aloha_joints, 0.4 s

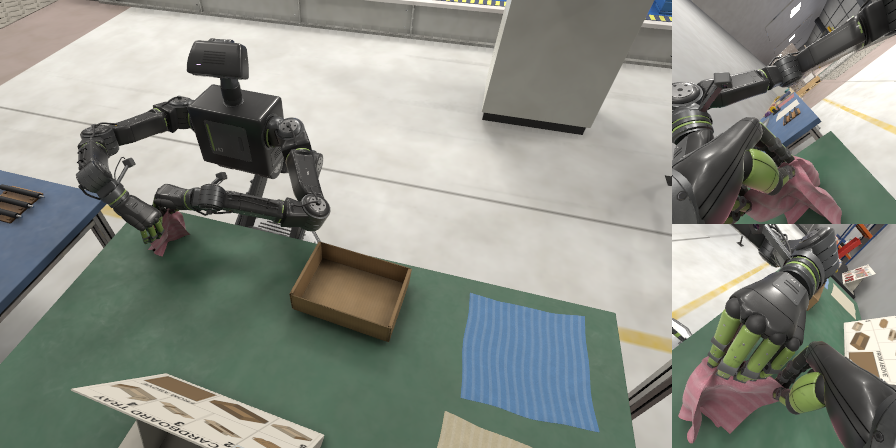R joints 102 17 -82 64 118 -80 -42, 527 2 116, 0 -6 -100, -3 100 -6, 0, tips 15 35 125, 21 50 125, 6 50 126, -12 47 122, -28 49 109. L joints 74 37 -58 104 114 -53 -32, 434 -21 123, 2 -53 -85, -2 85 -53, 0, tips 15 -33 124, 21 -47 125, 4 -47 125, -13 -47 122, -28 -49 109. Torso joints 239. Base. Camera 1098 788 1014, -63 -25 -73, -35 94 -2
[1.297, 0.645, -1.009, 1.811, 1.998, -0.921, -0.554, 0.00, 0.015, -0.033, 0.124, 0.021, -0.047, 0.125, 0.004, -0.047, 0.125, -0.013, -0.047, 0.122, -0.028, -0.049, 0.109, 1.773, 0.291, -1.433, 1.121, 2.059, -1.393, -0.733, 0.00, 0.015, 0.035, 0.125, 0.021, 0.050, 0.125, 0.006, 0.050, 0.126, -0.012, 0.047, 0.122, -0.028, 0.049, 0.109, 0.239, 0.000, 0.000, 0.000]

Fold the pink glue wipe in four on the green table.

[1.261, 0.716, -0.991, 1.829, 2.055, -0.940, -0.619, 0.00, 0.021, -0.073, 0.102, 0.018, -0.025, 0.112, 0.005, -0.035, 0.118, -0.013, -0.047, 0.122, -0.028, -0.049, 0.109, 1.775, 0.230, -1.447, 1.087, 2.055, -1.364, -0.715, 0.00, 0.021, 0.079, 0.100, 0.018, 0.024, 0.112, 0.005, 0.037, 0.119, -0.012, 0.048, 0.122, -0.028, 0.050, 0.109, 0.237, 0.000, 0.000, 0.000]
